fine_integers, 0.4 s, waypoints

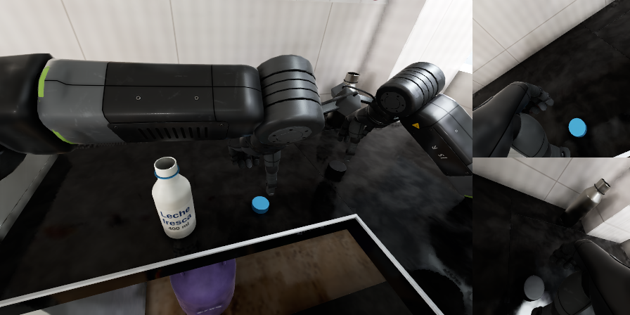R 496 -443 96, 2 2 -100, 85 -52 0, 80, tips 15 0 124, 21 94 126, 4 94 125, -12 95 122, -28 96 107. L 420 -164 125, -4 -12 -99, -100 -4 4, 72, tips 15 -4 125, 21 -90 126, 4 -90 125, -12 -91 122, -27 -91 108. Camera 144 -27 406, 75 -22 -62, -26 -96 3
49633,-44296,9625,-27277,-15339,-431,7951,1529,-46,12440,2101,9393,12579,401,9416,12536,-1246,9527,12172,-2802,9578,10653,41956,-16437,12527,21853,-20994,861,7179,1505,-351,12474,2102,-9037,12559,408,-9025,12530,-1247,-9074,12157,-2714,-9135,10843

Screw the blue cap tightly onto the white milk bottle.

50201,-44487,9064,-27182,-15707,-63,7931,1549,-41,12422,2096,9412,12576,403,9434,12536,-1249,9511,12173,-2803,9565,10659,43075,-18084,8727,22275,-22177,58,7204,1519,-322,12472,2098,-9041,12556,406,-9091,12530,-1251,-9057,12157,-2715,-9249,10782
